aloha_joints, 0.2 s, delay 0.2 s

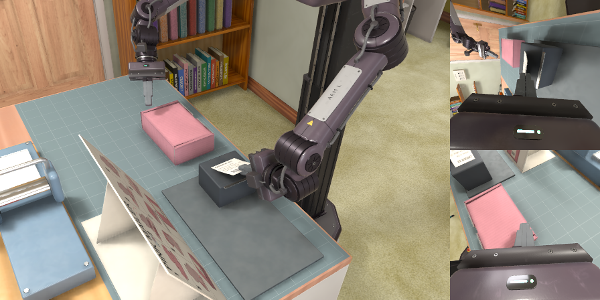R joints 24 32 -34 75 -55 -10 22, 550 -102 970, 29 64 -71, 91 -42 -1, 0. L joints 58 51 -94 44 -60 66 -95, 479 328 994, 3 -87 -50, -2 50 -87, 0. Torso joints 945. Base. Camera 962 981 1711, -42 -65 -63, -85 52 4
[1.013, 0.884, -1.649, 0.761, -1.042, 1.159, -1.665, 0.00, 0.425, 0.550, -0.585, 1.308, -0.954, -0.176, 0.380, 0.00, 0.945, 0.000, 0.000, 0.000]

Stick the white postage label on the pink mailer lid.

[0.569, 1.130, -1.004, 1.330, -0.815, 0.741, -1.241, 0.01, 0.427, 0.549, -0.586, 1.304, -0.955, -0.175, 0.378, 0.00, 0.945, 0.000, 0.000, 0.000]
